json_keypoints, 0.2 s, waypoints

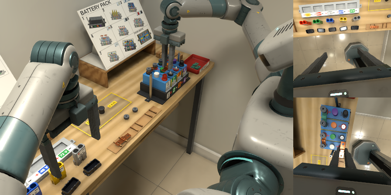R 541 -362 176, -1 1 -100, -100 8 1, 19. L 451 287 292, 0 0 -100, 0 -100 0, 128. Base. Camera 81 565 803, 41 -67 -62, -85 -53 0
{"right": {"points": [541.3, -363.1, 296.3, 560.1, -363.6, 176.2, 521.2, -360.5, 176.4]}, "left": {"points": [451.4, 287.2, 411.7, 451.3, 213.0, 291.8, 451.2, 361.0, 291.6]}, "base": [0.0, 0.0, 0.000]}

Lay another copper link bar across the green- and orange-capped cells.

{"right": {"points": [543.1, -419.5, 289.3, 552.4, -419.6, 169.2, 532.4, -418.1, 169.4]}, "left": {"points": [451.2, 286.8, 411.8, 451.1, 212.7, 291.9, 451.0, 360.7, 291.7]}, "base": [0.0, -0.2, 0.000]}
